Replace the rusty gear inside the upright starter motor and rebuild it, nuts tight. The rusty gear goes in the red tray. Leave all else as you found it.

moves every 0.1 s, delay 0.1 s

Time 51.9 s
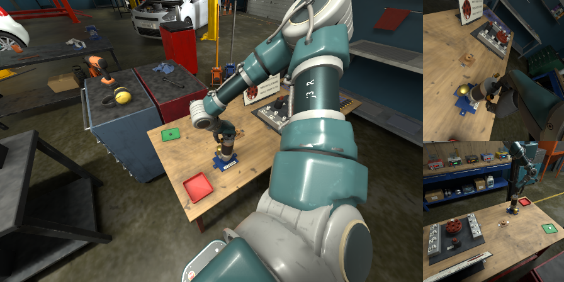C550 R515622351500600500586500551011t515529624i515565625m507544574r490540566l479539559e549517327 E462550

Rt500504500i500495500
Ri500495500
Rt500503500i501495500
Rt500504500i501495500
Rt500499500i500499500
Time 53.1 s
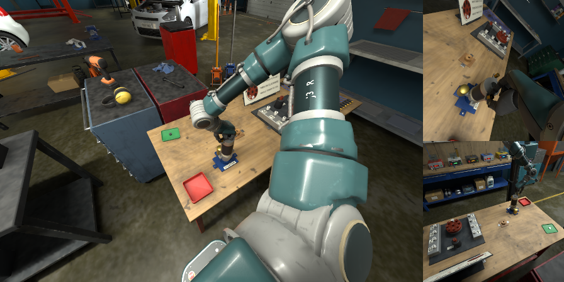C550 R515622351500600500586500551001t515534624i516557625m507544570r491540562l479540556e549517327 E462550

R500498499501470500500m500500497r499500497l500500498
R500498499500452500500
R500498499500444500500m500500497r500501497l500501498e543497483
R500498499501443500500
R499498499501443500500t502514495m500500497r500501498l500501498e546497475
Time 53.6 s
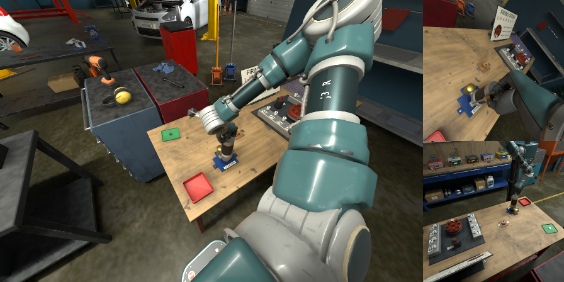C550 R514622351500600499547501588001t515534624i516557625m507544566r490540558l479540553e560515323 E462550

R499498499501443500500e538492473
R499497499500444500500
R499497499500444500500t501514495m500501499r500502499e516486479
R499497499500443501500
R499497499500443501500
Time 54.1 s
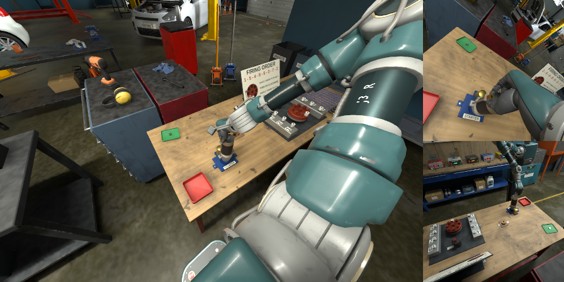C550 R513623351500600499453501588001t516534624i516557626m507545563r490542556l478541551e575511312 E462550

R499497499500443501500
R499497499500443500500
R499496498500443500500e491512515
R499496498499443500500
R499497498499444501500
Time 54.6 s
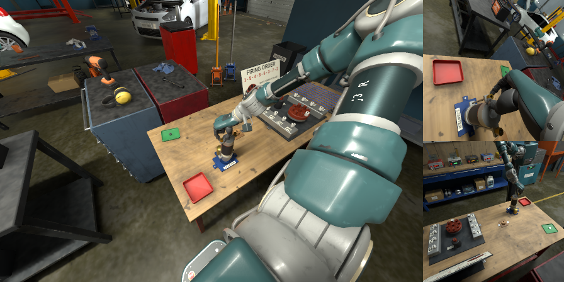C550 R513623351501600500400501509002t516535624i516557626m507545563r490543556l478541551e573511313 E462550

R499497498499444501500
R499497498499443501500t500512496i503484494r499500500
R499497498499443500500
R498498497499443500500
R498498497500443500500
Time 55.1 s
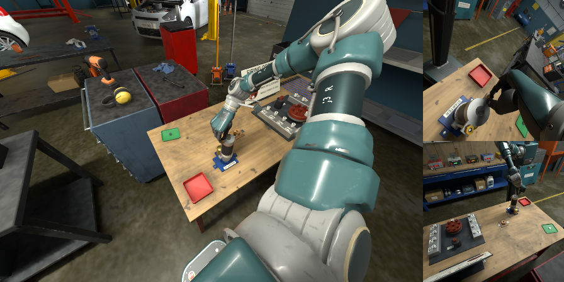C550 R514623351500600500437500423001t515536624i516559626m507545563r490543556l478541551e562519324 E462550

R499498497499443500500
R499498497499444500500e464503510
R499498497499444500500e472504507
R500499497500444500500e484506505
R501500498500444500500
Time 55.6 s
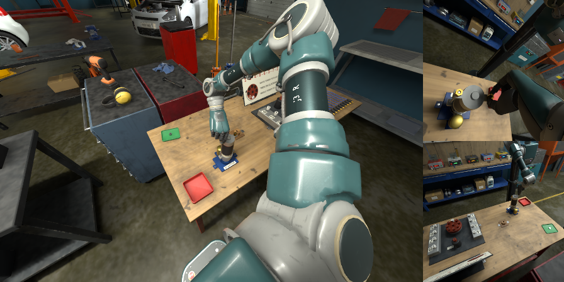C550 R515622351500600500529500404001t515535624i516558626m507545563r490543556l478541551e545521330 E462550

R501500498500450500500e495502502
R500498498500463500500e500502501
R500498498500475500500
R501497499500480500500
R500496499501484500500
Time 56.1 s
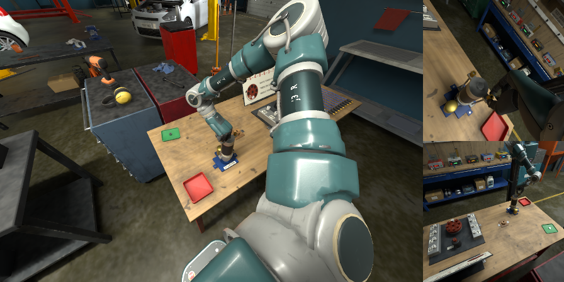C550 R515622351500600500587500450002t515535624i516557626m507545563r490543556l478541551e543521331 E462550

R499495498501491500500
R500494498
R500493499
R500493499
hold
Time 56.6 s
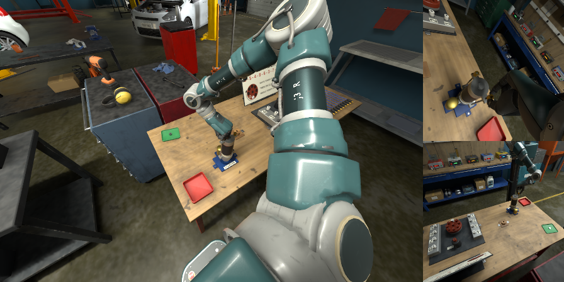C550 R514619351500600500593501464002t515535624i516557626m507545563r490543556l478541551e543518330 E462550

Rt503513496i502486495
hold
hold
hold
R500499498
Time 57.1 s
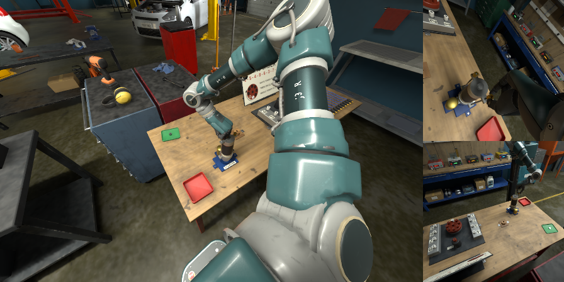C550 R514618351500600500593501463002t515535624i517557626m507545563r490543556l478541551e543518329 E462550

R501499497
hold
hold
hold
R500493497500507499500
R502488495500516499500
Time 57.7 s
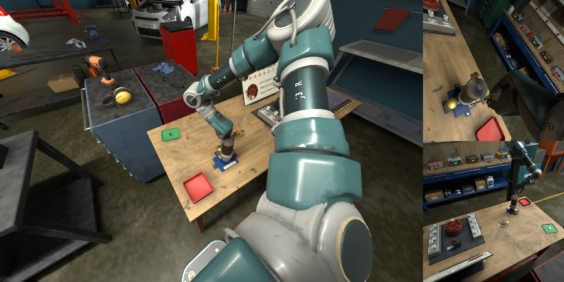C550 R515618351500600500593501463002t516535624i517557626m507545563r490543556l478541551e543518329 E462550

R506488491500529500500
R511494486500539500500e526508498
R514501482500545500500
R514507481500547500500
R514512481500548500500
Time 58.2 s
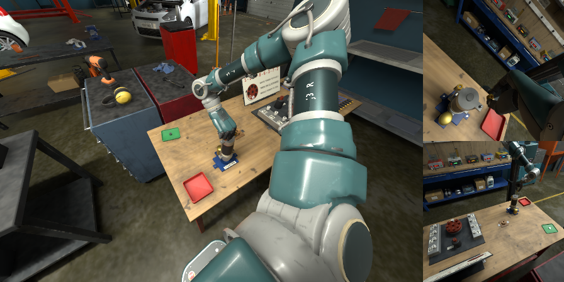C550 R518615346500600500563500422002t516535624i517557626m507545563r490543556l478541551e552519328 E462550

R513516481500548500500
R514520482500548500500
R514522483500548499500
R515526484501548499500
R515530485501548499500
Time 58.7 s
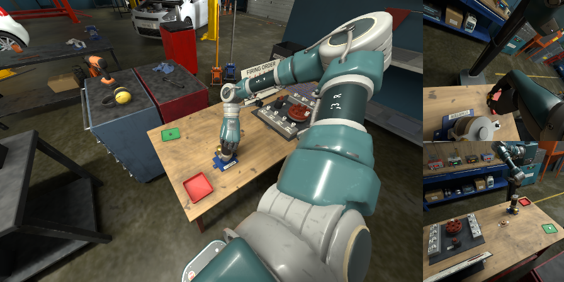C550 R525624337500600499485499401002t516535624i517557626m507545563r490543556l478541551e573527322 E462550

R513536485501548500500
R512542486501548500500
R511548488501545500500
R510553490501541499500
R508556492501532500500
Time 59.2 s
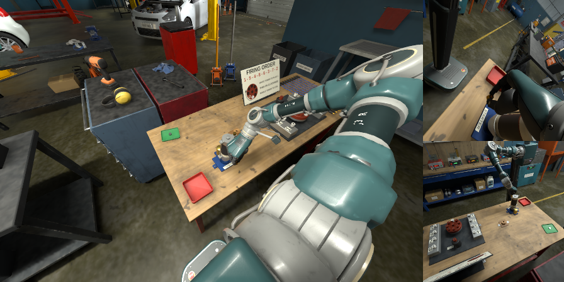C550 R529643331499600499417499444002t516535624i517557626m507545563r490543556l478541551e590535312 E462550

R506555494501523500500
R504548496501514500500
R502538497501507499500
R500526499
R500517499
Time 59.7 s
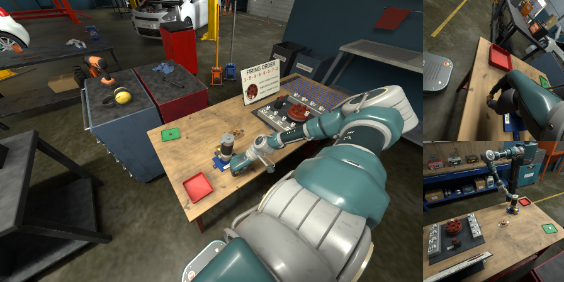C550 R532668328500600499403499478002t516535624i517557626m507545563r490543556l478541551e595554309 E462550

R500511499500500500500
R500508499t503513496
hold
R499501499
hold
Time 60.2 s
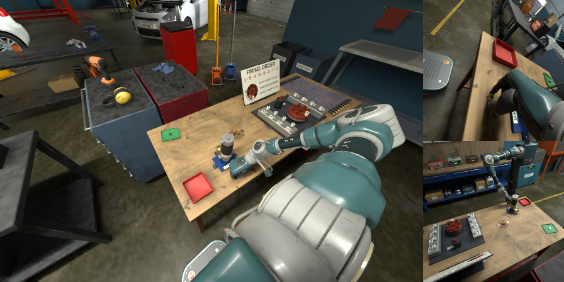C550 R532674328500600499402499478002t516535624i517557626m507545563r490543556l478541551e597562307 E462550

hold
hold
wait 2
R499500500
hold
hold
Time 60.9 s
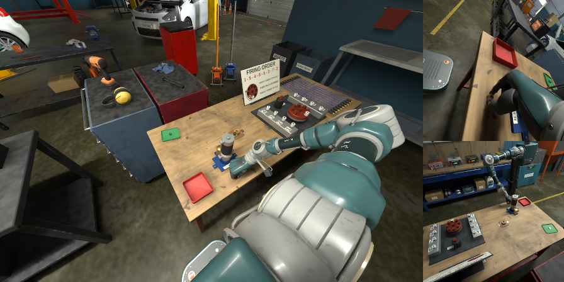C550 R532674328500600500402500478002t517535624i517557626m507545563r490543556l478541551e597562307 E462550

hold
Rt501510497i501489496
Rt500503499i500496499
Rt500499500i500501500
Rt500499500
Rt500498500i500502500
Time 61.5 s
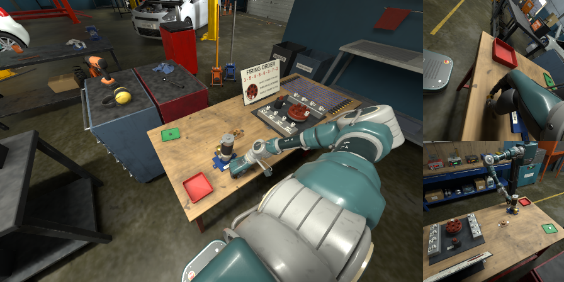C550 R532674328500600500402500478003t517533624i516558626m507545563r490543556l478541551e597562307 E462550

Rt500498500i500502500
Rt500494500i499507500m500500502r500499501l500499501
Rt499494500i499508500m500501504r500499502l501498503
Rt499496500m500499505r500498506l501498505
Rm499498507r500499504
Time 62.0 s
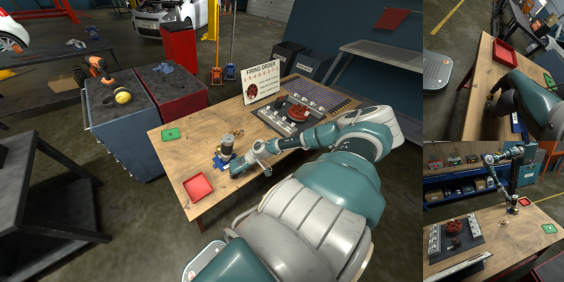C550 R532674328500600500402500478012t516528624i516565626m507545565r490542557l478540552e597563307 E462550

Rm499498506r501498504
Rm499501503r500498503l500500502
R499498499m500500502r500499503
R499490499m500500502l500500502
R499480499m500500502r500500502
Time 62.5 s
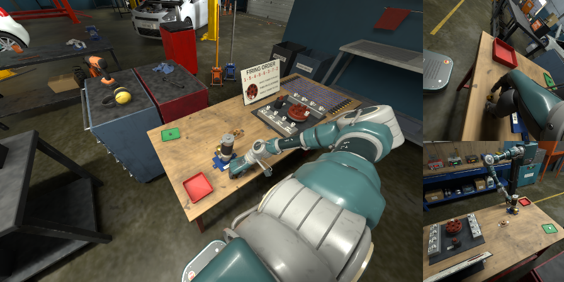C550 R532674328500600500402500478015t515526624i515568626m506544572r490539563l478539557e597562307 E462550

R499470499m500500502r500500502l501500502
R498463500r500501501
R498454501r500501501
R498446503500502501500
R499442505500504501500
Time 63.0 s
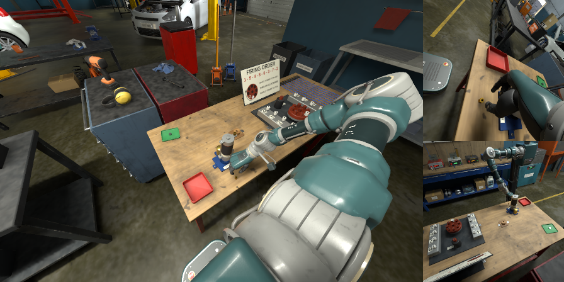C550 R532659329500600500402500478014t515526624i515568626m506544574r490540566l479539559e593543311 E462550

R499442508500507500500
R499443512500512500500
R499444515500519500500
R499447520500529500500
R499452523500538500500
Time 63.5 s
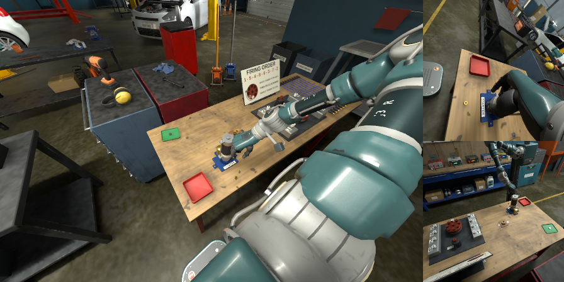C550 R532631334499600500400499495014t515526624i515568626m506544574r490540566l479539559e589516303 E462550

R498461525501545500500
R498471525501548500500
R498480524501549500500
R498487523501549501500
R498493521501549501500
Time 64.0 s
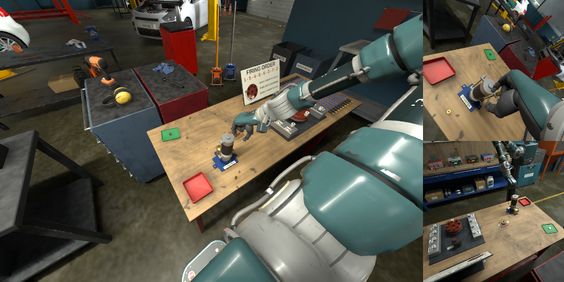C550 R531613347500600500424500565014t515526624i515568626m506544574r490540566l479539559e583500293 E462550

R498497520500548500500
R498502518500548500500
R497505516500549499500e481510531
R497509512500549500500e480515535
R497510510501549499500e475517537
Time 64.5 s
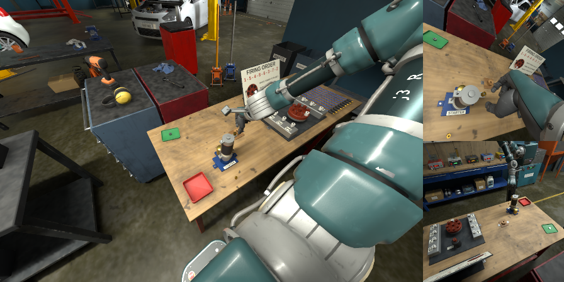C550 R531612357499600500498500600014t515526624i515568626m506544574r490540566l479539559e576500302 E462550

R497512506501548500500e473519536
R498512504500547500500e469518533
R498511502500542500500e470515527
R498510500500534500500
R499510498500522500500
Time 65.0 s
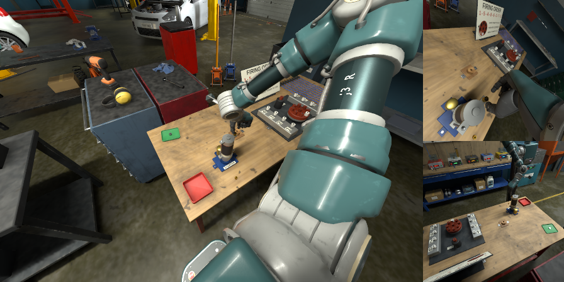C550 R531618361500600500571500570014t515526624i515568626m506544574r490540566l479539559e562508318 E462550

R500510498500511500500
R501511498
R500510499
hold
hold
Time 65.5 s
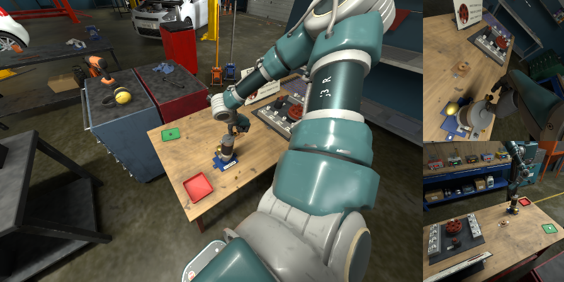C550 R531623361500600500584500554014t515526624i515568626m506544574r490540566l479539559e557512323 E462550

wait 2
R500500498
hold
Rt499504500i500493499
R500500498
R500500497t500504500i500494500
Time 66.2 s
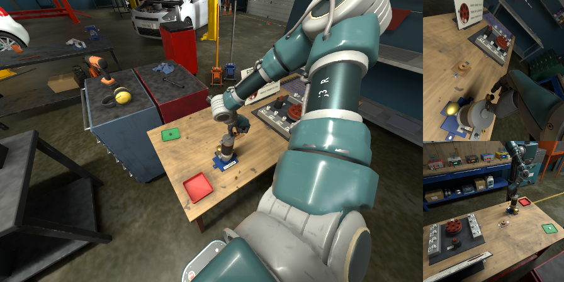C550 R531624361500600500584500554011t515528624i515565626m506544574r490540566l479539559e556513323 E462550

Rt500504500i500496500
Rt500504500i500496500
Rt500504500i501494500
R500500499500494500500t500505500i501497500
R500500499500483500500t500505500i500500499
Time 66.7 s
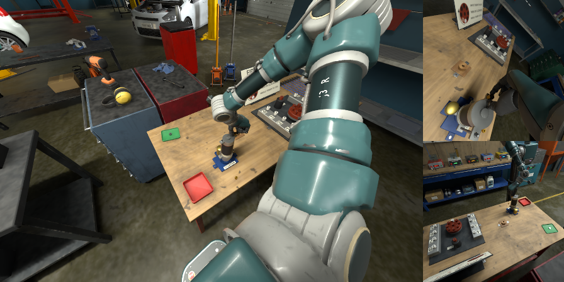C550 R531624361500600500584500554003t515533624i516559626m506544574r490540566l479539559e557513323 E462550

R500500498500475500500t500505499i501493498
R500500498500472500500t501516494i503481493m500500497r500500498l500500498e515496491
R500500499500471500500t502526489i505471487r500500497
R499500499501471499500t502530486i506468484m500500497l501500497
R499500498501472500500m500500497r500500497e517498489
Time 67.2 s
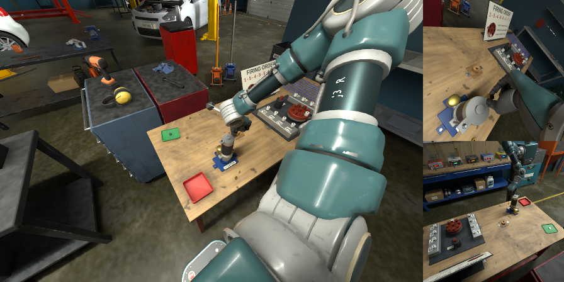C550 R530624361500600500554500584001t516535624i517557625m506544572r490540564l479539558e563511319 E462550

R499499498500472500500m500500497r500500497l501501497
R499499498500477500500m500500497
Rm500500497r500500497l500500498
Rm500500497l500500498
R499500498500500500500m500500497r500501497l500500498
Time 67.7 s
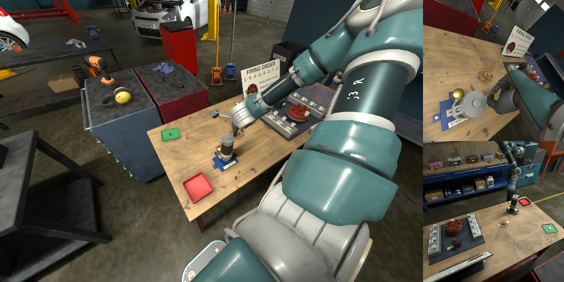C550 R530624361500600500521500598000t515535624i516557626m506544567r490540560l479540554e570509314 E462550

hold
R500499499500496500500t503527488i505471486m500500497l500501498
R500499499500478500500t504523490i505474488r499501498e510497492
R500499500500457500500t504521492i504477490m500501498
R499499499500445500500t504520492i504479491r500501499l500501499
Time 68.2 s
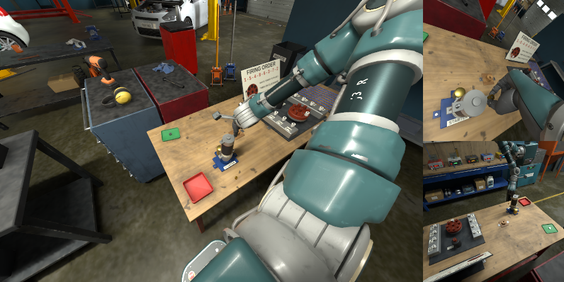C550 R530624361500600500502500600001t514535624i516556626m506544564r490541557l479541551e571509313 E462550

R499499499500442500500t504519493i504481492r500502499
R499499499500441500500i503482493
R499498499500441500500t503518494i502483493
R498498498500442500500t505517494e513523504
R499498499500442500500i501484493
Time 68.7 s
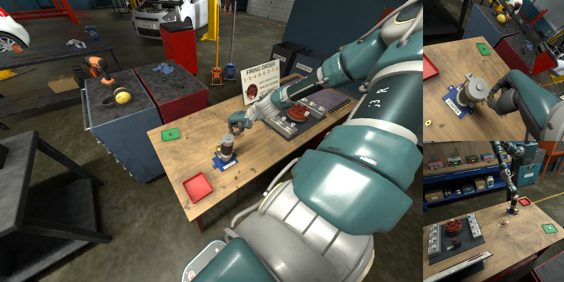C550 R529624361500600500417500555002t514534624i518556626m506545563r490543556l478542551e581512308 E462550

R499498499499441500500i501485494
R499498499499441500500t504517494
R499498499499441500500
R499498498499442501500t501516495
R499498498499442501500
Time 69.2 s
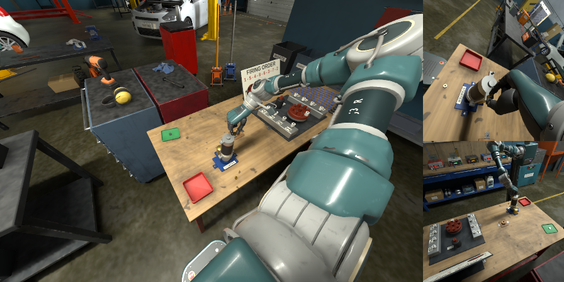C550 R529624361500600500409501459002t517534624i517557626m506545563r490543556l478542551e581525316 E462550

R499499498499442501500
R498499498500441500500
R498499498500441500500
R498500498500441500500
R498500498499441500500
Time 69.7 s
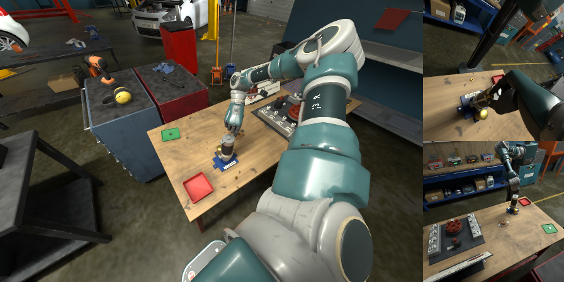C550 R531624361500600500486500401001t516535624i517558626m506545563r490543556l478542551e563529328 E462550

R498500498500441500500
R499500498500442500500
R499500498500442500500
R499500498500445500500
R499500498500464500500
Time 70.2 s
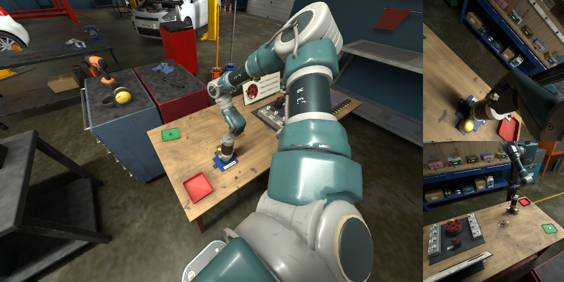C550 R531623361500600500582500443001t516535624i517558626m506545563r490543556l478542551e549522330 E462550

R499500498500485500500
R499500499
hold
hold
R499500498501502500500t501507498i500491497
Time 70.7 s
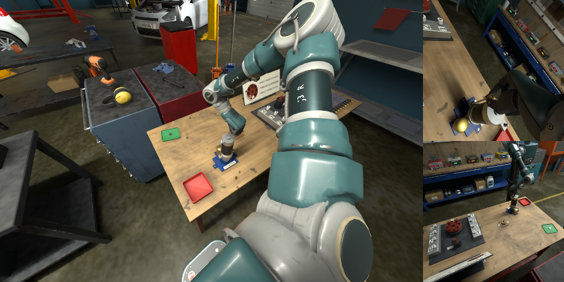C550 R530623361500600499589500454001t516535624i517558626m506545563r490543556l478542551e548521330 E462550

R499500499501507500500t501500500i500499500
R499500499500525500500t500499500i500501500
R499500498500544500500t500498500i501501500
R500500499500556500500t500498500i500501499
R500499499500559501500t500497500i500502499
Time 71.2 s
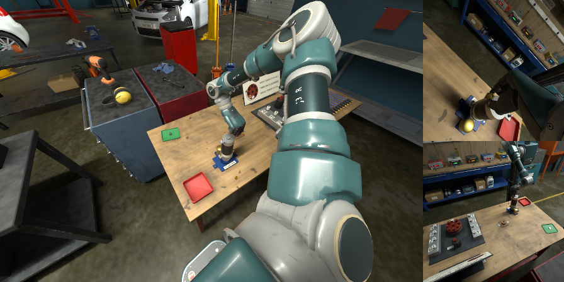C550 R531624361501600500563499422005t516533624i517561627m506545563r490543556l478542551e549523331 E462550

R500498499500559501500t500493500i499508499m500498503r500499504l500499503
R500498498501558500500i498508499m500499504
R500498498501558500500t499496500i498505500m500499509r500498507l501498506
R500498498500559500500i499500500m500499507r500500504l500499503
R501499498500559500500m500500502r500501503
